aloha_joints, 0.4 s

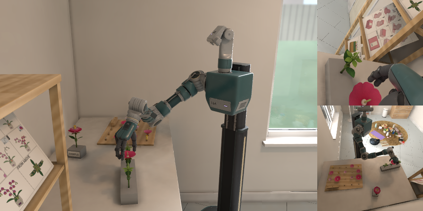R joints 51 22 -34 89 34 -85 19, 657 -89 161, 1 0 -100, 97 24 1, 82, tips 15 -2 124, 24 95 125, 6 95 125, -10 39 62, -22 39 56. Torso joints 696. Base. Camera 1376 856 727, -67 -69 -28, -72 69 0
[0.888, 0.390, -0.595, 1.560, 0.585, -1.482, 0.338, 0.85, 0.015, -0.002, 0.124, 0.024, 0.095, 0.125, 0.006, 0.095, 0.125, -0.010, 0.039, 0.062, -0.022, 0.039, 0.056, 0.696, 0.000, 0.000, 0.000]

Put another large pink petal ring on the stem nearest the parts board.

[0.865, 0.496, -0.518, 1.708, 0.669, -1.577, 0.332, 0.85, 0.015, -0.002, 0.124, 0.024, 0.096, 0.125, 0.006, 0.095, 0.125, -0.010, 0.040, 0.066, -0.021, 0.039, 0.059, 0.696, 0.000, 0.000, 0.000]
